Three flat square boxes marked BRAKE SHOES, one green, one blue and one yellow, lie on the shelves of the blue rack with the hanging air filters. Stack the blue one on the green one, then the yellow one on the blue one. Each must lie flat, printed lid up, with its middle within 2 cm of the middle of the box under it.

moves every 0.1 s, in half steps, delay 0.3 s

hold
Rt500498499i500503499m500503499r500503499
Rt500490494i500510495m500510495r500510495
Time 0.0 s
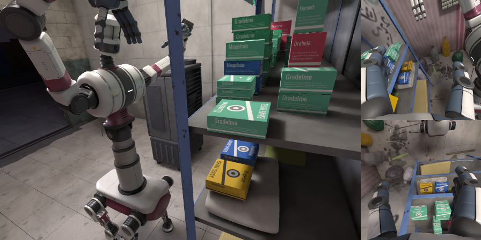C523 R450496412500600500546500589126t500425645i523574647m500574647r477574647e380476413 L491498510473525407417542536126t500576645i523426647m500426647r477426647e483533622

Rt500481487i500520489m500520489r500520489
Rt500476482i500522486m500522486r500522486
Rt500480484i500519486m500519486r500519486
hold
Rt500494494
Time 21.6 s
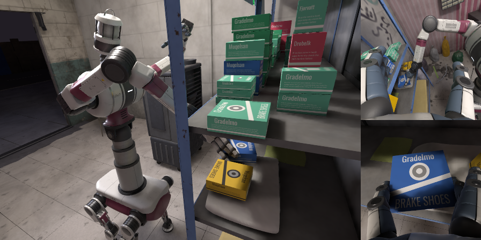C523 R546606421578559480475500403118t500431646i523592638m500566648r477593637e445516418 L491498510473525407417542536126t500576645i523426647m500426647r477426647e483533622

R500492500r500493504
R497484501i500498501r500493504
R490476503i500497502r500493504
R488476504
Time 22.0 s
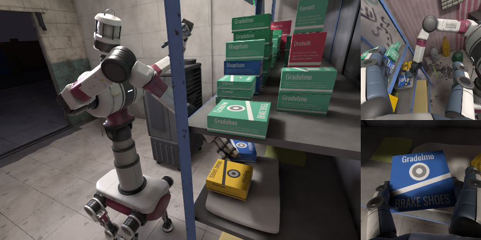C523 R546605421578559480475500403117t500430646i523588641m500566648r477589639e445516418 L491498510473525407417542536126t500576645i523426647m500426647r477426647e483533622

R493484502i500497501r500493504
Ri500499500r500493504
hold
Ri500497501m500464503r500493504
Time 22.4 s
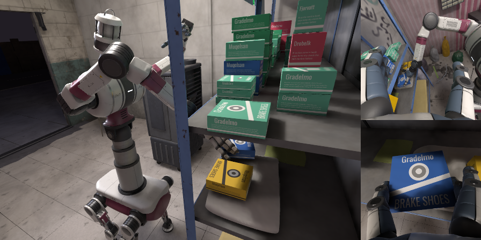C523 R544601421578559480475500403117t500430646i523585642m500565648r477586641e443512419 L491498510473525407417542536126t500576645i523426647m500426647r477426647e483533622

R495498502
R481498512499500497500i500496502e491498484
R462494522i500496502
R441484534500502496500
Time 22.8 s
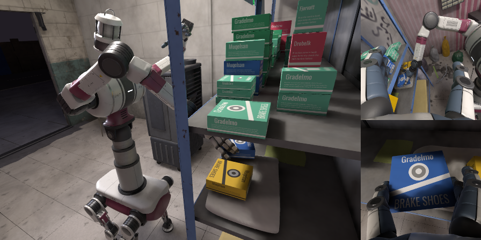C523 R544601421578559480475500403117t500430646i523582643m500565649r477586641e443512419 L491498510473525407417542536126t500576645i523426647m500426647r477426647e483533622

R427470543500504496500
R423452548e460442511
R423434546e446428519
R429420542500494504500e433420520
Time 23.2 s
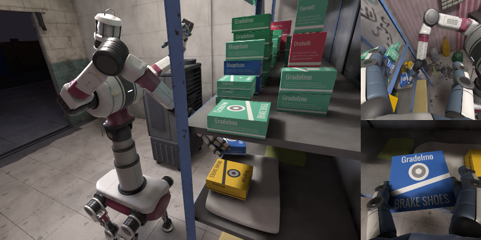C523 R535599427579557479474500403117t500430646i523578645m500565649r477586641e440509417 L491498509472525407417542536126t500576645i523426647m500426647r477426647e483533622

R433412537500488504500
R440412531500478504500
R447420523500470504500
R456430516500464504500
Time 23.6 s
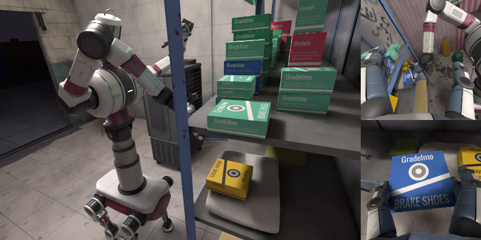C523 R520585436579557480476500403117t500430646i523578645m500564649r477586641e429495420 L491498510472525407417542536126t500576645i523426647m500426647r477426647e484533621

R462438511500460504500
R468444507501458503500
R473446503502460501500
R480446497503460499500
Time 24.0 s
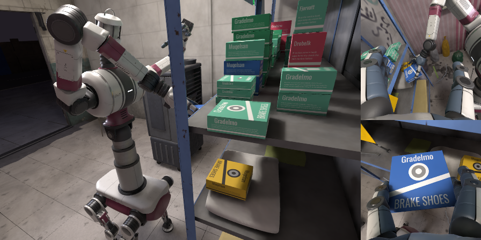C523 R509569441580560498497499400117t500429646i523578645m500564649r477586641e410482419 L491498510472525407417542536126t500576645i523426647m500426647r477426647e483533622

R486442491503460497500t500526505m500465503
R490436481503460497500
R494430470501462496500
R499420455501464498500
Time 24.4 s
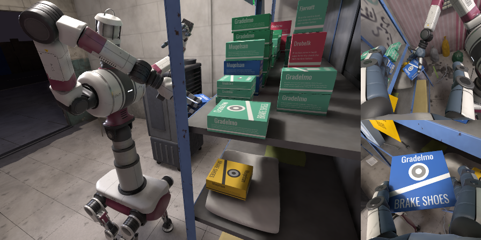C523 R504558442577560522527501404117t500429646i523578645m500564649r477586641e396480412 L491498510472525407417542536126t500576645i523426647m500426647r477426647e483533622

R502412443503468499500
R503408433503476499500
R507410428501486498500
R514418428501498498500
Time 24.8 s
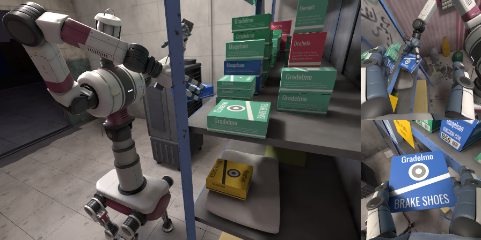C523 R503543435569558543552501415117t500430646i523577645m500565649r477586641e388481407 L491498510473525407417542536126t500576645i523426647m500426647r477426647e483533622

R519430432501506496500
R522444434501514496500
R525454432501520498500
R532464431500528500500
